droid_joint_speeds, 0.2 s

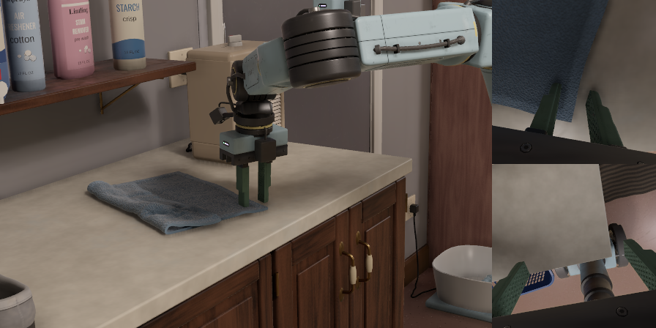R joints 104 9 -86 86 -77 97 -102, 421 22 1055, 0 0 -100, 0 -100 0, 110. L joints 97 72 -113 114 84 -71 22, 391 366 857, 6 -2 -100, -34 -94 -1, 30. Torso joints 245. Camera -421 1465 1294, 58 -77 -27, -80 -59 -4

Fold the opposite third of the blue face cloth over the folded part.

[0.00, -0.01, 0.00, -0.01, 0.00, 0.00, 0.00, 0.00, -0.03, -0.01, -0.01, -0.02, -0.01, 0.03, 0.00, 0.73, 0.000]
